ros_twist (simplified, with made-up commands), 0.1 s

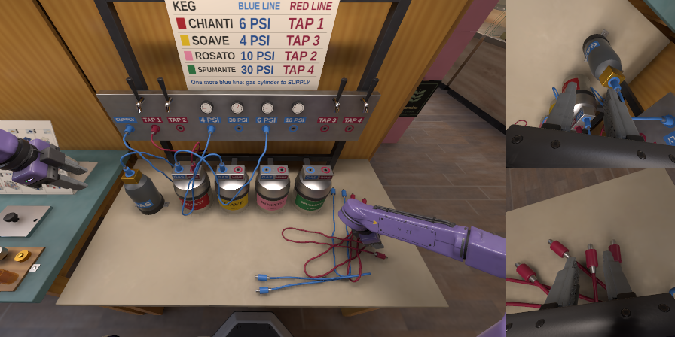R 405 -437 56, -7 -64 -76, -99 10 0, 34. L 456 477 331, 31 -14 -94, 90 37 24, 38. Base. Head 1 48. Camera 129 1 739, 67 1 -74, 1 -100 0

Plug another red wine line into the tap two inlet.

right_twist: {linear: {x: -0.006, y: -0.027, z: -0.061}, angular: {x: 0.00, y: 0.00, z: 0.00}}
right_gripper: {position: 0.034}
left_twist: {linear: {x: 0.000, y: 0.000, z: 0.000}, angular: {x: 0.00, y: 0.00, z: 0.00}}
left_gripper: {position: 0.038}
cmd_vel: {linear: {x: 0.000, y: 0.000}, angular: {z: 0.00}}
head: {pan: 0.00, tilt: 0.00}
